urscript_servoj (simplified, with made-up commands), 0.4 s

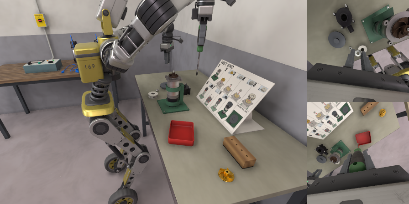R joints 155 53 -126 92 -53 109 63, 373 -314 449, -1 0 -100, -50 -87 0, 32. L joints 106 33 -94 106 104 -90 25, 407 99 255, 0 -1 -100, -73 -68 0, 20. Torso joints 370. Base. Camera -27 -910 565, 27 83 -49, 95 -32 -2
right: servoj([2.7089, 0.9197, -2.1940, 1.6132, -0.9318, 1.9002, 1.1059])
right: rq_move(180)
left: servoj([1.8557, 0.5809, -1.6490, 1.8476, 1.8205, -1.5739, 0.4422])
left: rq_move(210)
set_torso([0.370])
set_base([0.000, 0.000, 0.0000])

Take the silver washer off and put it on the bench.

right: servoj([2.7096, 0.9189, -2.1937, 1.6118, -0.9318, 1.9015, 1.1052])
right: rq_move(202)
left: servoj([1.6885, 0.6675, -1.7850, 1.8975, 1.6133, -1.4031, 0.3999])
left: rq_move(254)
set_base([0.000, 0.000, 0.0002])
